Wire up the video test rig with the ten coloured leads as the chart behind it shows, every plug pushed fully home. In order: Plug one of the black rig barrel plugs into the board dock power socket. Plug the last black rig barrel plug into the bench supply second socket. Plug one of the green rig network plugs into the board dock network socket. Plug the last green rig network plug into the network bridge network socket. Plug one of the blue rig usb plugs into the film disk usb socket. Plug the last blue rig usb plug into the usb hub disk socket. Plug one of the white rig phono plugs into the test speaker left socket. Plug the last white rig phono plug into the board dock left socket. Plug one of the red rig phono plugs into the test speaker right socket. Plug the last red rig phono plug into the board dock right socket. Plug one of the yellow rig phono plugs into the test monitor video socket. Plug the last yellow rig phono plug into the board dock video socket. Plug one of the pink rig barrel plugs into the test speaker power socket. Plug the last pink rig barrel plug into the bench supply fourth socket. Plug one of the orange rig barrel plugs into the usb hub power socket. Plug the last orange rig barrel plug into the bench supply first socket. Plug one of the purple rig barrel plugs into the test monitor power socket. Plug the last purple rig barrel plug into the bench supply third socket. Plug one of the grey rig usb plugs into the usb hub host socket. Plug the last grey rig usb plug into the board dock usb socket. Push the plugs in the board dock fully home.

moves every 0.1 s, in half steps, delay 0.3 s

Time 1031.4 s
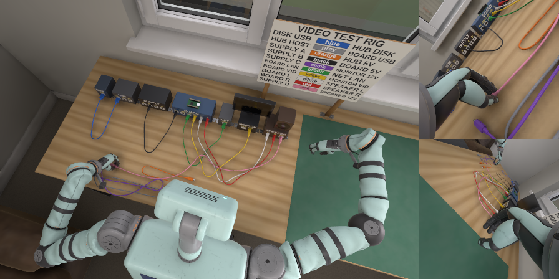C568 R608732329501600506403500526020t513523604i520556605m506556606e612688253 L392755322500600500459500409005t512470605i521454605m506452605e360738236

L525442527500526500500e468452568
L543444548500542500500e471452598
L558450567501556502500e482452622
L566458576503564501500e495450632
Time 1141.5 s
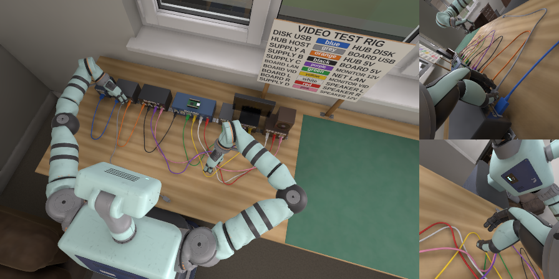C568 R501735315500600500426500432030t513518604i520560605m506561605e559685276 L390748401505600497411506546009t516467604i523447606m506445608e361699345

hold
hold
L499496496t500485494i498508498m500510496
Lt500495499i499502500m500503499
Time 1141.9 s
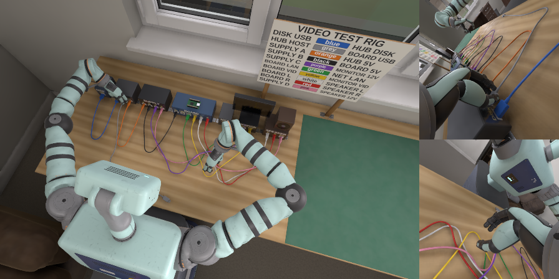C568 R501735316500600500426500432030t513518604i520560605m506561605e559685275 L390749400505600498411505546009t515470604i522450605m505448607e357698344

Lt500501500i500499500m500499500
Lt500501500i500499500
Lt500501499i500498499m500498499
Lt500502499i500497499m500498499
L501496494t500506500i500494499m500494499
Lt499508500i500492500
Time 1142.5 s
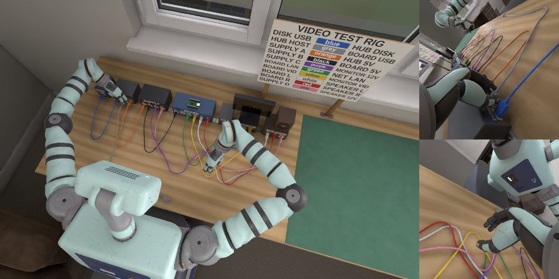C568 R501735316500600500426500432030t513518604i520560605m506561605e559685275 L390748400505600498411505546013t515472605i522448606m506446607e357698343

Lt498507501i498493500m500497499
Lt497507501i498498500
L499494496t497508501
L497478492t497508501
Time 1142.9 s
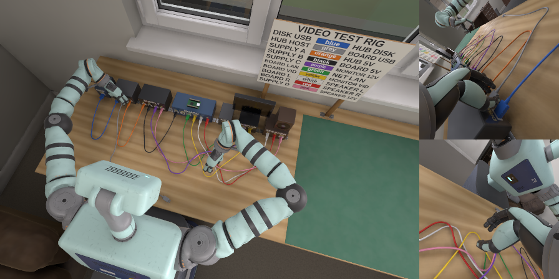C568 R501735316500600500426500432030t513518604i520560605m506561605e559685275 L390748400505600498411505546021t515475604i522441605m506441606e357698343

L496462486501496502500t497509501i500501500
L500454471504486502500t499505500
L505452456509476503500t500499500m500501500
L505458453511474502500t501497500
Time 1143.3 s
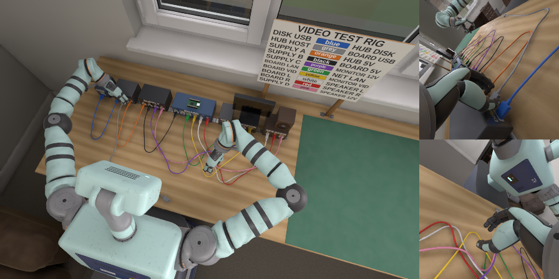C568 R501735316500600500426500432030t513518604i520560605m506561605e559685275 L390746400505600498411505545028t512481604i520441605m506441605e354695342

L505470461507478500500
L505484478503488501500t501498500
L502492492500496500500
hold
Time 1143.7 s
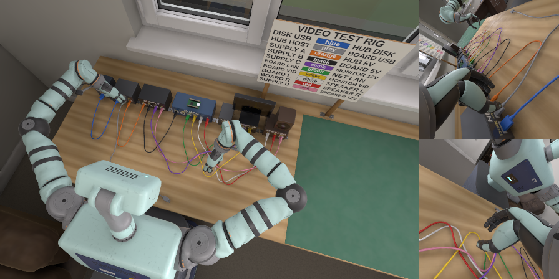C568 R501735315500600500426500432030t513518604i520560605m506561605e559685275 L391737392502600505405500530028t512482605i520441605m506442605e337689333

hold
hold
hold
hold
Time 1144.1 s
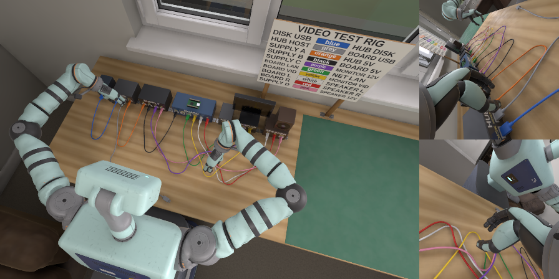C568 R501735316500600500426500432030t513518604i520560605m506561605e559685275 L391736391501600506404500526027t512480605i520441605m506442605e336689332

L510498479500508500500
L520500458500520500500
L532500439500530500500
L541500423498538501500
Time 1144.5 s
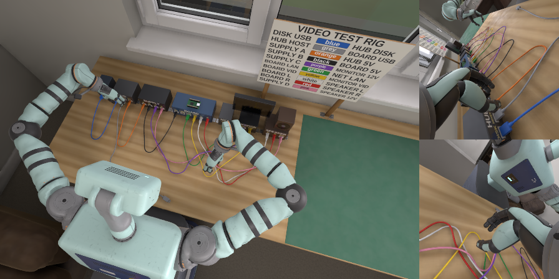C568 R501735316500600500426500432030t513518604i520560605m506561605e559685275 L392736390501600506404500527027t512480605i520441605m506442605e336689331

L547502407498544501500
L553504398498548501500
L554502396497552499500e518496512
L554502396496552501500e526496519
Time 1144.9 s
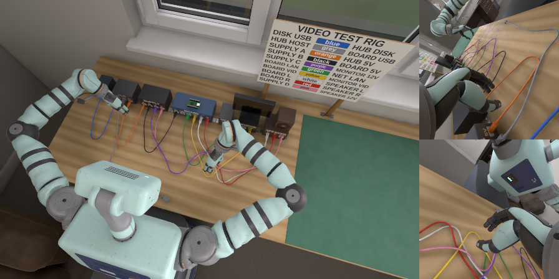C568 R501735316500600500426500432030t513518604i520560605m506561605e559685275 L399736376502600505413499550026t512480605i520441605m506442605e334688330

L555504395497552502500
L555502395498552501500
L554502396498552501500
L554502393498552501500
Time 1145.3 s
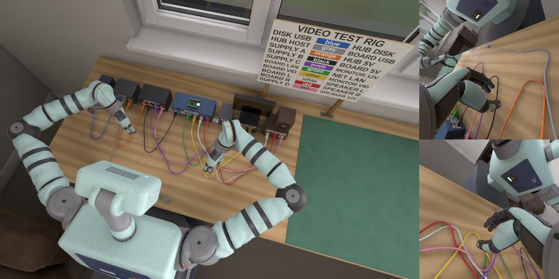C568 R501735316500600500426500432030t513518604i520560605m506561605e559686275 L412738353503600503439499579026t512480605i520441605m506442605e339687333

L554502393498552501500
L555502395498552501500
L555504395497552502500
L554504396498552501500
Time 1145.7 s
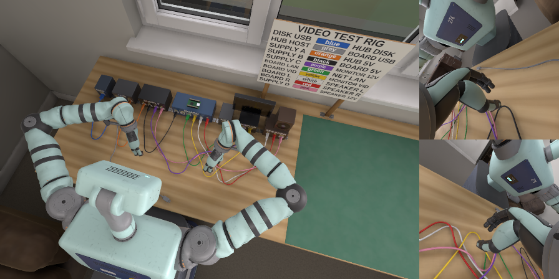C568 R501735316500600500426500432030t513518604i520560605m506561605e559685275 L424739330502600502474498597026t512480605i520441605m506442605e351688341

L553504394500550500500
L553502394498550501500e632502505
L549502406498546501500
L542502418499540498500
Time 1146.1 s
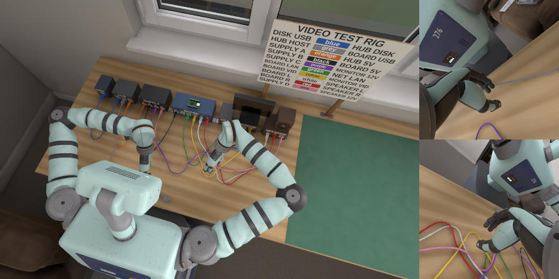C568 R502735316500600500426500432030t513518604i520560605m506561605e559685275 L436740308501600501514499599026t512480605i520441605m506442605e376690347

L531502434499530498500
L521500455499520498500
L509498477499510498500
L502498492
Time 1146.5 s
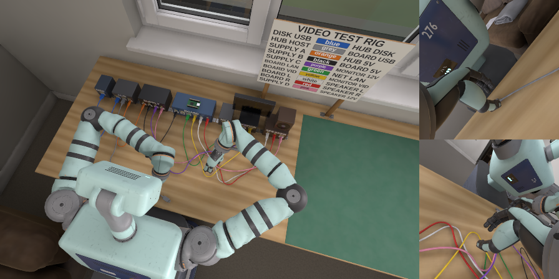C568 R502735315500600500426500432030t513518604i520560605m506561605e559685275 L447741288500600501545499589026t512480605i520441605m506442605e401690344

hold
L499498498500500500500
hold
hold
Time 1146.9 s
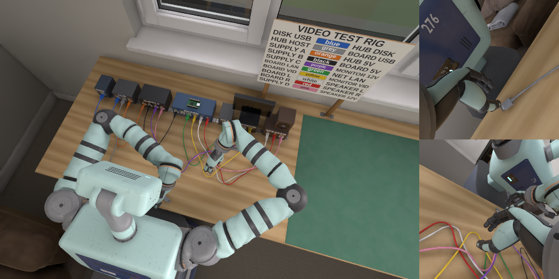C568 R502735316500600500426500432030t513518604i520560605m506561605e559685275 L449742284500600500551500586026t512480605i520441605m506442605e405690343

hold
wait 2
L496498501
hold
hold
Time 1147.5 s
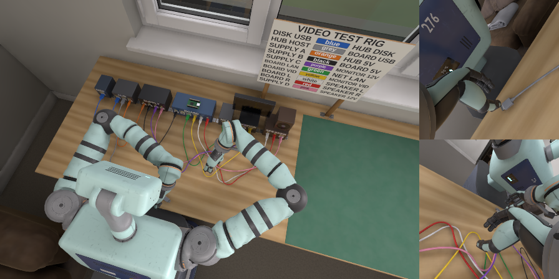C568 R502735315500600500426500432030t513518604i520560605m506561605e559685275 L449742284500600500551500586026t512480605i520441605m506442605e405690343

hold
L495512503500502500500
L494528509500504500500
L496534512500504500500
L497536509500504500500
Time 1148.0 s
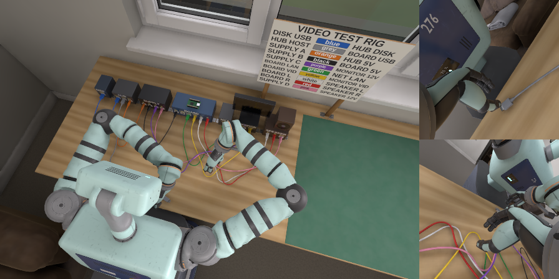C568 R502735315500600500426500432030t513518604i520560605m506561605e559685275 L449742285500600500551500586026t512480605i520441605m506442605e404691343

L496534505
L497528502
L497520499
L499514498
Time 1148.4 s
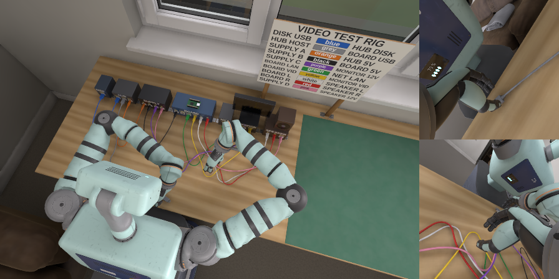C568 R502735316500600500426500432030t513518604i520560605m506561605e559685275 L448751287500600500554500584026t512480605i520441605m506442605e404695344

hold
hold
Lm500499500
hold
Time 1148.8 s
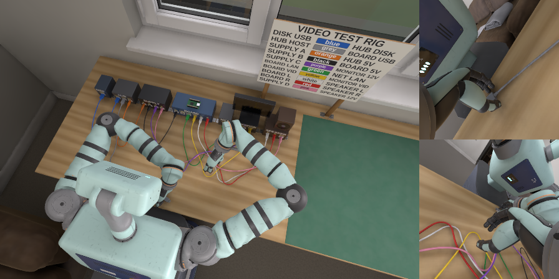C568 R502735315500600500426500432030t513518604i520560605m506561605e559685275 L448755287500600500554500584026t513480605i520441605m506442605e405696344

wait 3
L501500497
L502500496m499499500
hold
hold
Lt498500500
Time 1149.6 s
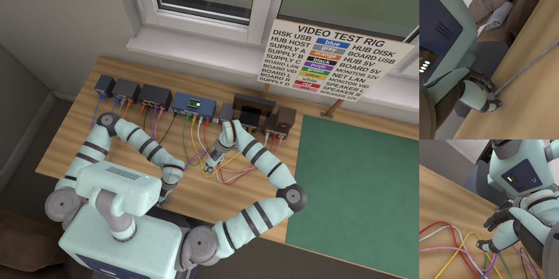C568 R502735315500600500426500432030t513518604i520560605m506561605e559685275 L449755287500600500554500584026t514480604i520441605m506441605e405697343

hold
Lt498497500i500502500m501502500
Lt498495500i500504500m501504500
Li500504500m501505500
Lt498495500i500504500m500505500
Lt499494499i500504500m500505500
Li500504500m500505500
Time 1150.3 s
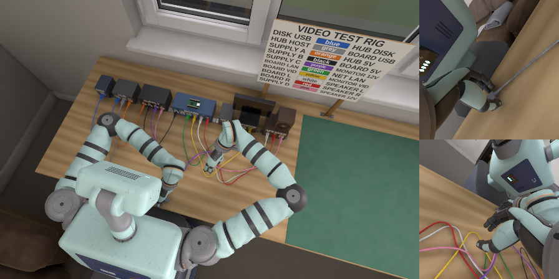C568 R502735316500600500426500432030t513518604i520560605m506561605e559685275 L449755287500600500554500584023t514479605i520444605m506443605e405696343

Lt499494499i500504500m500505500
Lt499499500i500505500m499500500
Li500505500
Li500505500m500499500
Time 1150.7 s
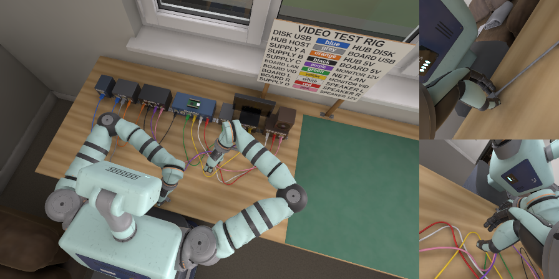C568 R502735315500600500426500432030t513518604i520560605m506561605e559685275 L449755287500600500554500584015t514476605i520448605m506448605e405696343

Li500505500
Li500506500
Lt500494499i499502499m500502499
Lt501486496i498505497m500506497
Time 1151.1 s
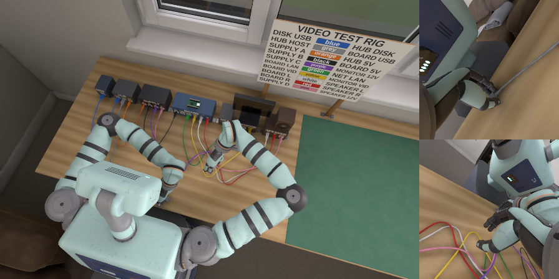C568 R502735315500600500426500432030t513518604i520560605m506561605e559685275 L449755287500600500554500584013t513476605i521453606m505448605e405697343

Lt502478493i497508496m499509496
Lt502479492i498509496m499509496
L498498497t503479492i498510496m499509496
L498480497t502479492m500510496
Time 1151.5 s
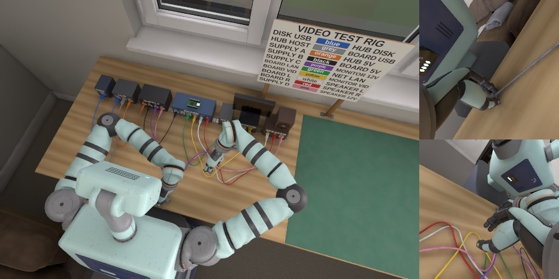C568 R502735315500600500426500432030t513518604i520560605m506561605e559685275 L449755287500600500554500584010t513474605i520454605m506449605e405697343

L498460504499498498500
L502448525499484498500
L506442549500466500500
L509446576500450500500
